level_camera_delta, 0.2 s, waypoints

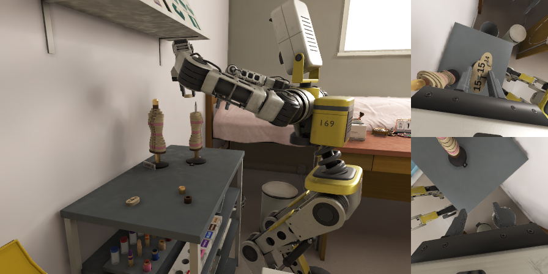R 94 153 1399, -24 94 -23, -69 0 72, 60. L -74 64 1127, 9 87 49, 98 0 -19, 34. Base. Camera 391, 0 23 97, 100 0 0

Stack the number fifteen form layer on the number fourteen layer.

R500500500 L522508528500509500499 B500500500
